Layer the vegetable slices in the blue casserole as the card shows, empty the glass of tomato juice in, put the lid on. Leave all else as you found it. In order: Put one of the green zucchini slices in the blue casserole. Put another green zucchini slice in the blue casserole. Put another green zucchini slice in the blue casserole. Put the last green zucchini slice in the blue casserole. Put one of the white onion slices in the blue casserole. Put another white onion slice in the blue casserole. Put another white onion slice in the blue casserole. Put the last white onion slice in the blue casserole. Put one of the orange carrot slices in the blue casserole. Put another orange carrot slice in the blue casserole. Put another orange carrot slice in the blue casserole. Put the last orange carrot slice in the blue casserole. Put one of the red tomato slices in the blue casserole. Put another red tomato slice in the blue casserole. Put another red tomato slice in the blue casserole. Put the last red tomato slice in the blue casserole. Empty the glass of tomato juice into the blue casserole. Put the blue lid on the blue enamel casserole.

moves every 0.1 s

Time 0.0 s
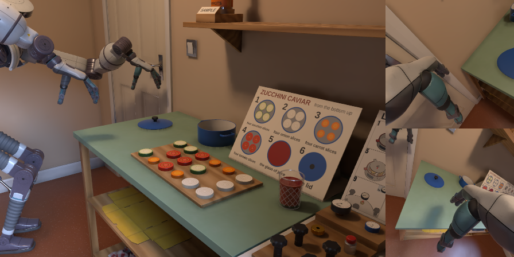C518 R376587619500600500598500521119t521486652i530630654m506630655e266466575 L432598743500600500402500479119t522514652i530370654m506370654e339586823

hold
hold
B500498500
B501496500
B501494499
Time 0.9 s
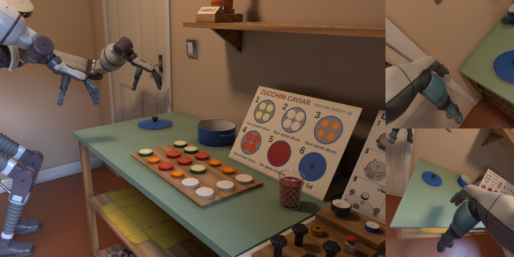C518 R378587613500600500598500521119t521486652i530630654m506630655e267466570 L434598737500600500402500479119t522514652i530370654m506370654e342586818

B503484498
B503482498
B503481498
B504479498
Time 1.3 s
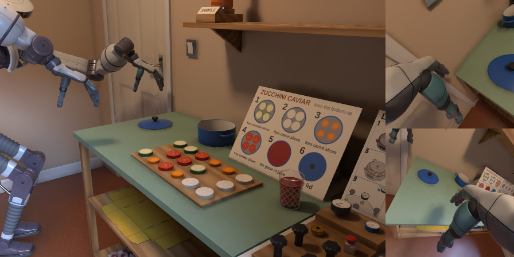C518 R380587605500600500598500521119t521486652i530630654m506630655e269466563 L437598729500600500402500480119t522514652i530370654m506370654e345586811

B504477498
B505476498
B505474497
B505472497
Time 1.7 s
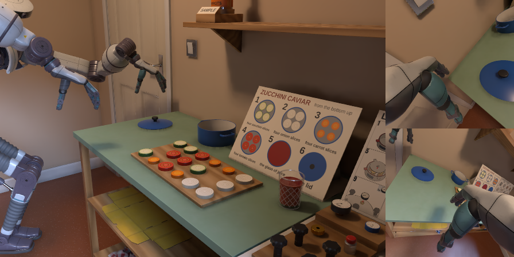C518 R384587594500600500598500520119t521486652i530630654m506630655e273466553 L442598717500600500402500481119t522514652i530370654m506370654e350586800

B505471497
B505470497
B506468497
B506467497
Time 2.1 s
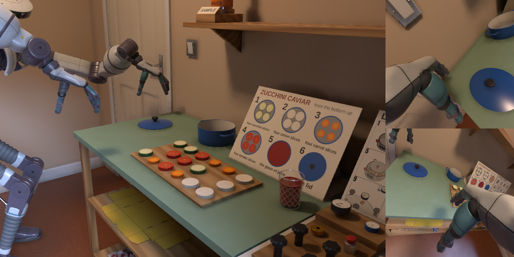C518 R388586581500600500598500519119t521486652i530630654m506630655e276466541 L447598703500600500402500481119t522514652i530370654m506370654e355586787

B506466497
B506464496
B507463496
B507462496
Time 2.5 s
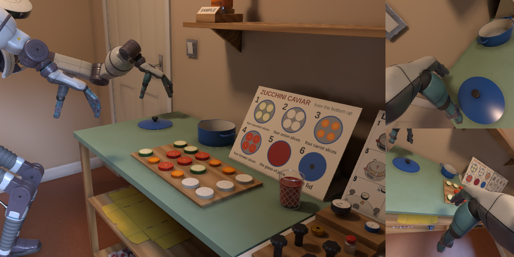C518 R392587564500600500598500518119t521486652i530630654m506630655e280466526 L453598687500600500402500483119t522514652i530370654m506370654e362586772

B507462496
B507461496
B507460496
B507460497
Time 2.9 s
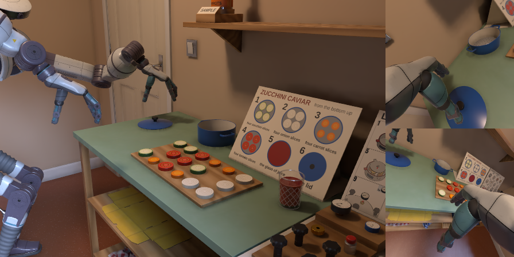C518 R397587547500600500599500517119t521486652i530630654m506630655e284466510 L459598668500600500401500484119t522514652i530370654m506370654e369586754

B507459496
B507459496
B507458496
B508458496
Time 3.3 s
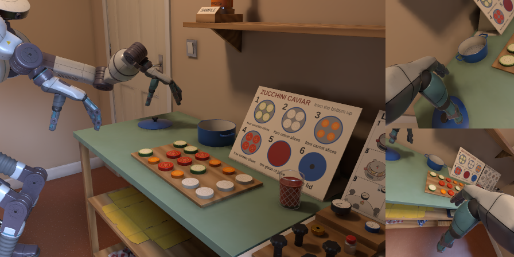C518 R402587528500600500599500516119t521486652i530630654m506630655e289466493 L465598649500600500401500485119t522514652i530370654m506370654e376586736

B508458496
B508458496
B507458496
B507459496
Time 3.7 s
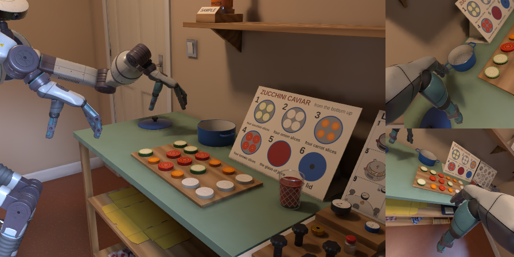C518 R406587509500600500599500514119t521486652i530630654m506630655e293466476 L471598629500600500401500486119t522514652i530370654m506370654e383586718

B507459496
B507459496
B507459496
B507460496
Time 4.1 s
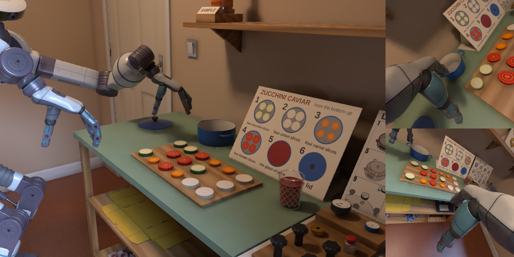C518 R411587491500600500599500513119t521486652i530630654m506630655e297466459 L477598610500600500401500487119t522514652i530370654m506370654e390586700

B507460496
B507461496
B507462496
B507463496
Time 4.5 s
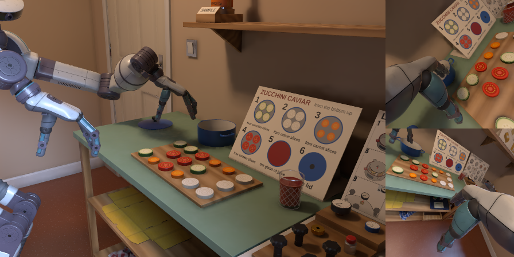C518 R414587473500600500599500512119t521486652i530630654m506630655e300466442 L482598592500600500401500488119t522514652i530370654m506370654e396586682

B507464496
B506465497
B506467497
B506468497
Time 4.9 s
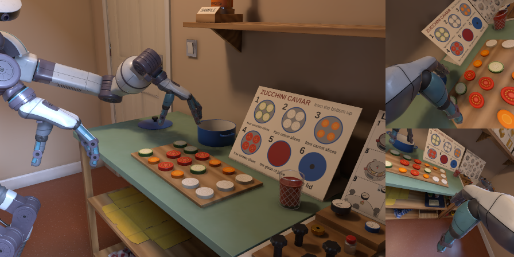C518 R418587458500600500599500511119t521486652i530630654m506630655e303466427 L486598576500600500401500489119t522514652i530370654m506370654e402586666

B506469496
B505470497
B505472497
B505473498
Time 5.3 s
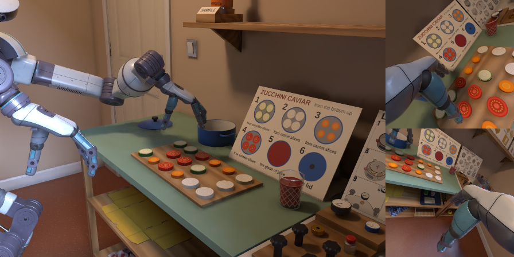C518 R420587444500600500599500510119t521486652i530630654m506630655e306466415 L490598562500600500400500490119t522514652i530370654m506370654e406586653

B504475498
B504476498
B504478497
B504480498
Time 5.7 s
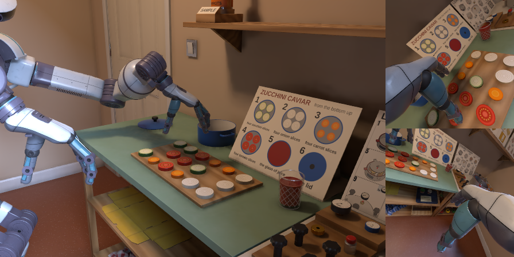C518 R422587434500600500600500509119t521486652i530630654m506630655e307466405 L493598550500600500400500491119t522514652i530370654m506370654e410586642

B503482498
B503483498
B503485498
B502487499
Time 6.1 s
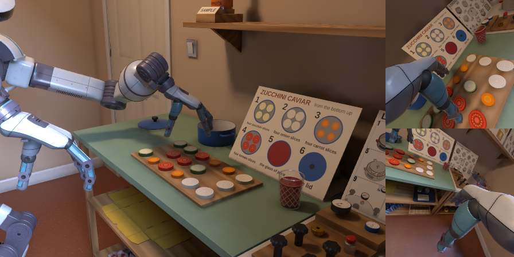C518 R424587426500600500600500509119t521486652i530630654m506630655e309466398 L495598543500600500400500491119t522514652i530370654m506370654e412586634

B502489499
B502491499
B501493499
B501495500
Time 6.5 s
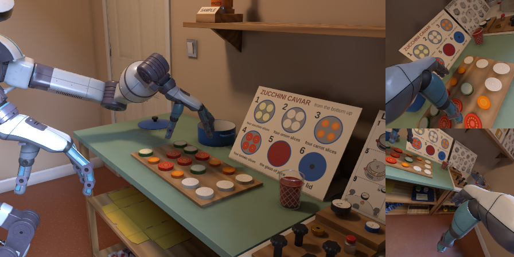C518 R424587423500600500600500509119t521486652i530630654m506630655e309466394 L496598539500600500400500492119t522514652i530370654m506370654e414586630

hold
hold
hold
hold
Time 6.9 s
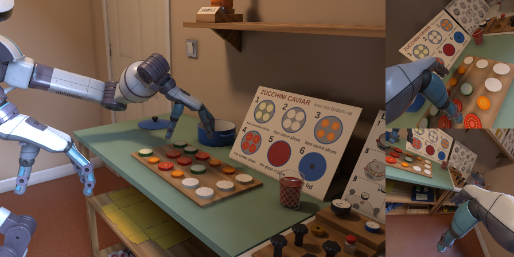C518 R424587423500600500600500509119t521486652i530630654m506630655e310466393 L496598539500600500400500492119t522514652i530370654m506370654e414586630

hold
hold
Le501496502
L500500500e503483509
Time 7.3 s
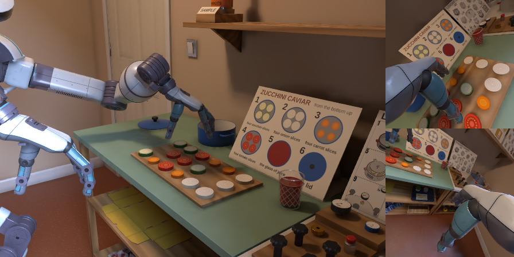C518 R424587422500600500600500509119t521486652i530630654m506630655e310466393 L496598539500600500400500492119t522514652i530370654m506370654e414586630

Le504471515
Le504465516
Le504464515
Le503464513
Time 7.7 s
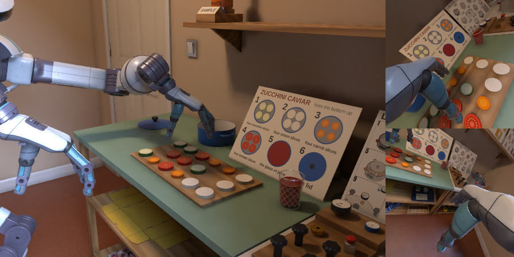C518 R424587423500600500600500509119t521486652i530630654m506630655e310466393 L496599539500600501400500492119t522514652i530370654m506370654e416572636

L500500500e502463512
Le502462510
Le502464507
L500499500e501462506
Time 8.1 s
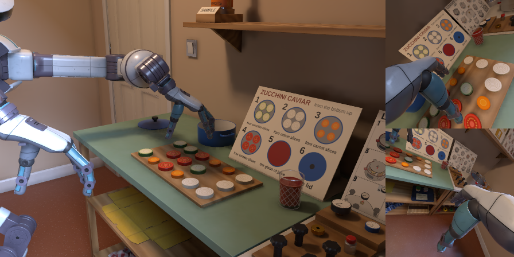C518 R424587423500600500600500509119t521486652i530630654m506630655e310466393 L496599539500600501400500491119t522514652i530370654m506370654e417556640

Le500461505
Le500461502
L499499499e499461501
Le499463499
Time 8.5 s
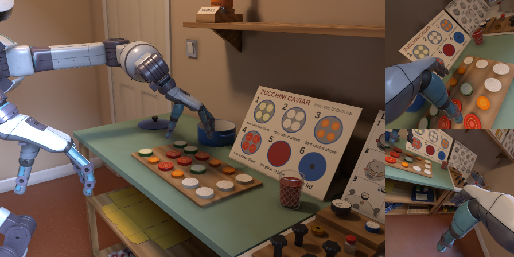C518 R424587423500600500600500509119t521486652i530630654m506630655e310465393 L496598539500600501400500491119t522514652i530370654m506370654e417540641

Le498463498
Le498461495
Le497459492
L500500500e497462490
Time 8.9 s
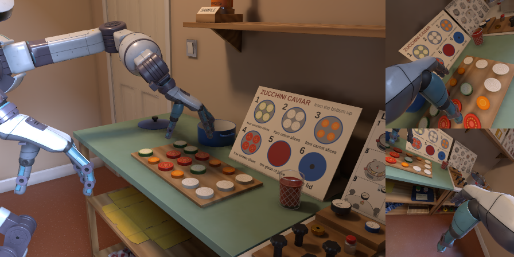C518 R424587423500600500600500509119t521486652i530630654m506630655e310465393 L496598539500600501400500491119t522514652i530370654m506370654e416523638

Le496464490
L500500499e496463486
Le495462484
Le494463483
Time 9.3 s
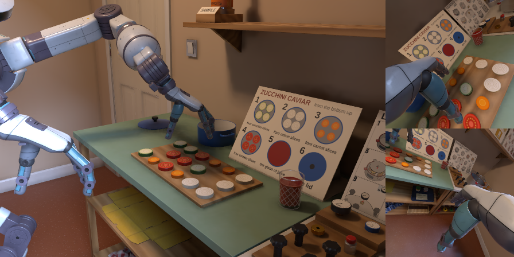C518 R424587423500600500600500509119t521486652i530630654m506630655e310465393 L496599539500600500400500491119t522514652i530370654m506370654e414508633

Le494468484
hold
hold
hold
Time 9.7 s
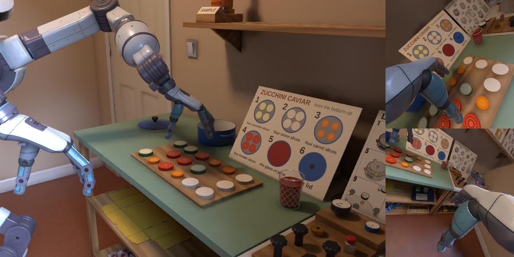C518 R424587422500600500600500509119t521486652i530630654m506630655e310465393 L496598539500600500400500491119t522514652i530370654m506370654e413500628

hold
hold
hold
Li499500500m500510500
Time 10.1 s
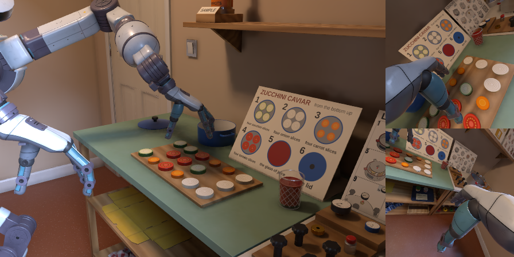C518 R424587422500600500600500509119t521486652i530630654m506630655e310465393 L496598539500600500400500491119t522514652i530370654m506370654e413500629

Li496500500m500536493
Li493500499m501563468
Li493500499m502558448
Lm503535450
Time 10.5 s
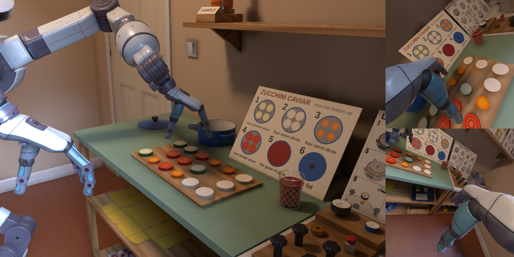C518 R424587423500600500600500509119t521486652i530630654m506630655e310465393 L496598539500600500400500491089t522514652i522371653m507439612e413500629

hold
Lm501503489
hold
hold
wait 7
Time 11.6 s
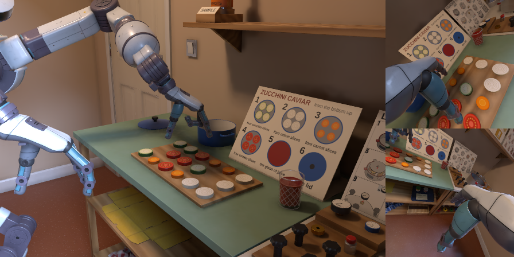C518 R424587423500600500600500509119t521486652i530630654m506630655e310465393 L496598539500600500400500491086t522514652i522371653m509445594e413500629

L503502497500504500500t500498500i500509502e500499499
L506504493500508500500t500495501i500512502
L509508489499512500500t500492501i500513501
L511512487499514499500t500491501i500511500
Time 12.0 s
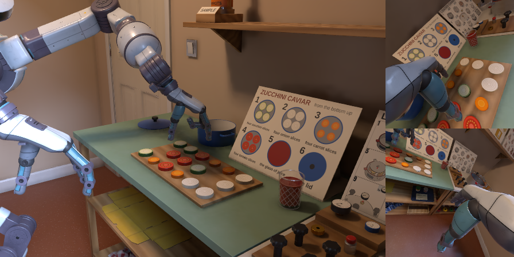C518 R424587422500600500600500509119t521486652i530630654m506630655e310465393 L498600536500600500400500502074t522509653i522383655m509445593e414502628

L512520487499514499500t500490500i500510500
L510525488499513499500t500490500i500510499e509519495
L506526492499509500500t499489500i500511493
L502520497t499489500i501510487
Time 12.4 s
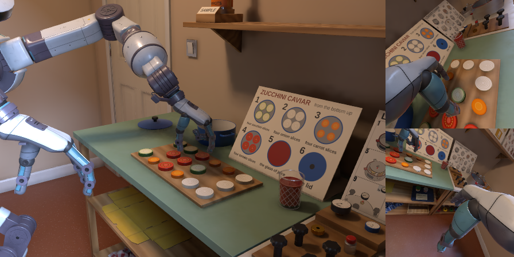C518 R425587423500600500600500509119t521486652i530630654m506630655e310465393 L502609531500600500402500520054t522496653i522398652m509445593e417509626

L500513500t500490497i501505492
L500505500500500499500t501490490i501503493
L500502500t503490490i501502499
Lt501489500i501510496m500501497
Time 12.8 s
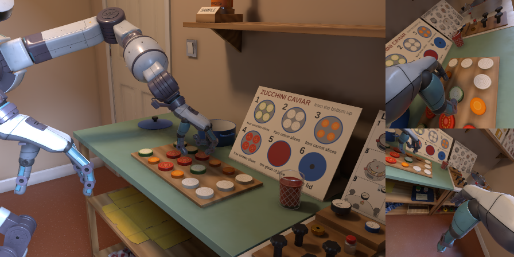C518 R424587423500600500600500509119t521486652i530630654m506630655e310465393 L502613531501600500402501520036t523482645i523405641m509445593e418512626

Lt500501500i500500499m500501499
Lt500499495i500498500
Lt499495495i500502500m500500498
Lt500501495i501500496m500500501
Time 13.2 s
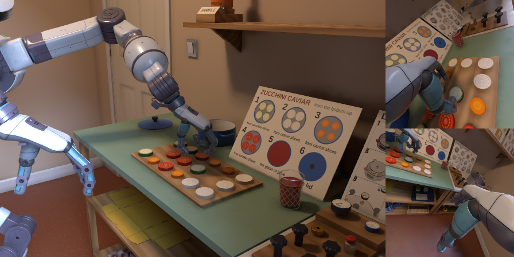C518 R424587423500600500600500509119t521486652i530630654m506630655e310465393 L502613531501600500402501520030t523477642i524407641m509446592e418512626

Lt501500493
Lt500497498i500503499m499500500
Lt500502499i500499500m500499500
Lt500500501i500501499
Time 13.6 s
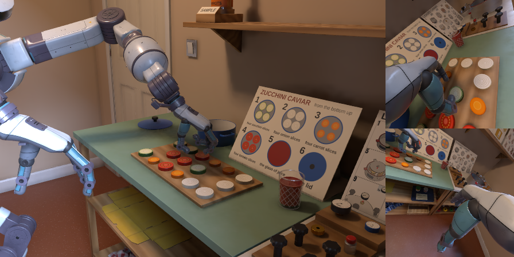C518 R424587423500600500600500509119t521486652i530630654m506630655e310465393 L502613531501600500402501520028t523475639i524409638m508446592e418512626

Lt501496498i501504497m500500498
Lt500500498i500499500m500500501
Lt500501497i499497501
Lt500503498
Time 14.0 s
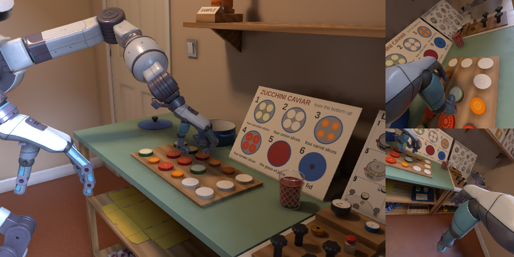C518 R424587423500600500600500509119t521486652i530630654m506630655e310465393 L502613531501600500402501520027t524475637i525410636m509446592e418512626

Li500498500
hold
hold
L501511501t499504506i499496506
L503523501t497507511i497493511e505513496
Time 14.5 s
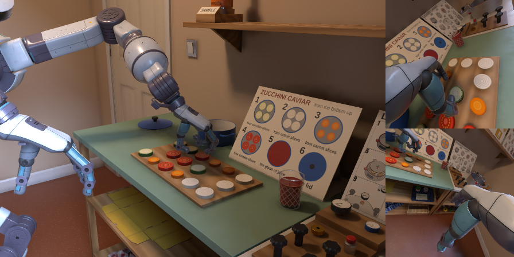C518 R424587423500600500600500509119t521486652i530630654m506630655e310465393 L502614531501600500402501520032t524478637i524405639m509445593e419513626

L502530501t498507513i498494512e506516495
L501526500t496504508i498496507e505514496
L500518500t499504504i500499503
L500509500t498503501
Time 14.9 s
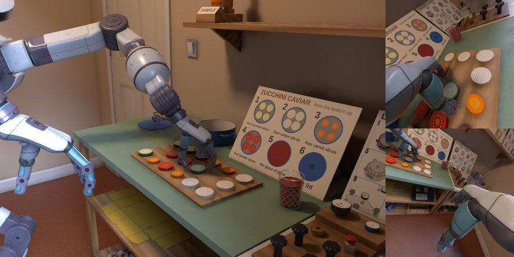C518 R425587423500600500600500509119t521486652i530630654m506630655e310465393 L503625531501600500402501520044t520486649i521398650m509445593e421518625

L500505500t500501500
L500503500t501499500
L500502500
hold
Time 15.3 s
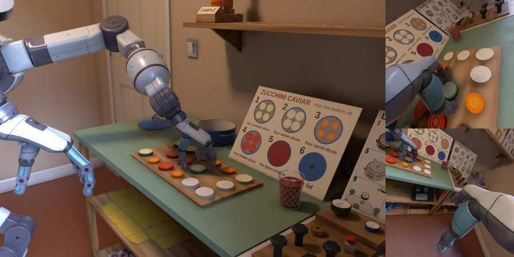C518 R424587423500600500600500509119t521486652i530630654m506630655e310465393 L503626531501600500402501520044t520486650i522398651m509445593e421520625

Lt502499500
Lt502499499
L500502500t501498497i500502497
L500505500t501495491i501505492
L500509501500500499500i501504492
